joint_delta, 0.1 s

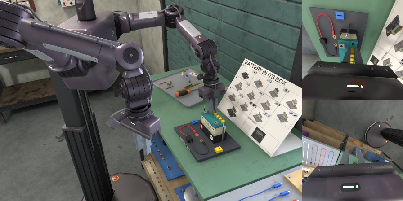R joints 6 131 -14 121 -61 32 62, 355 -431 294, 0 1 -100, -87 50 1, 21. L joints 94 17 -111 77 -59 8 93, 568 29 129, 11 -18 -98, 86 50 0, 12. Torso joints 839. Base. Camera 530 -984 814, -21 83 -52, 98 19 -8

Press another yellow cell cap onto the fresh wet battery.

R499499500500500499500500 L500499500499499501500511 B500500500
